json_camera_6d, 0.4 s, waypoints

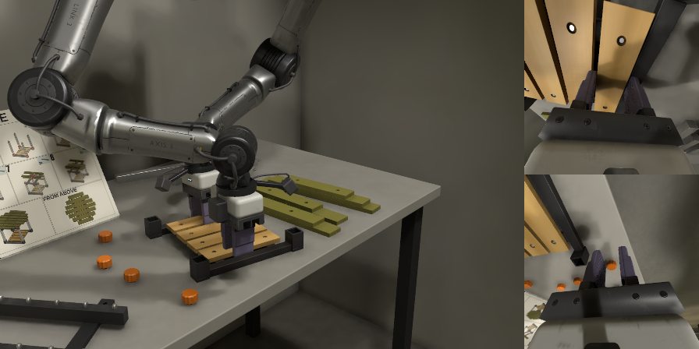R -43 123 1060, 1 94 34, 55 28 -79, 24. L -127 90 1332, 8 97 24, -54 -16 83, 47. Base. Camera 1317, -1 -94 -35
{"right": {"position": [-0.043, 0.123, 1.060], "rotation": [0.838, -0.198, 0.509, 0.546, 0.280, -0.789], "gripper": 0.024}, "left": {"position": [-0.127, 0.090, 1.332], "rotation": [-0.838, 0.196, -0.510, -0.540, -0.161, 0.826], "gripper": 0.047}, "base": [0.000, 0.000, 0.000]}

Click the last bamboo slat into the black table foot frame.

{"right": {"position": [-0.043, 0.123, 1.059], "rotation": [0.838, -0.198, 0.509, 0.546, 0.280, -0.790], "gripper": 0.024}, "left": {"position": [-0.125, 0.085, 1.328], "rotation": [-0.838, 0.200, -0.507, -0.544, -0.237, 0.805], "gripper": 0.047}, "base": [0.000, 0.000, 0.000]}
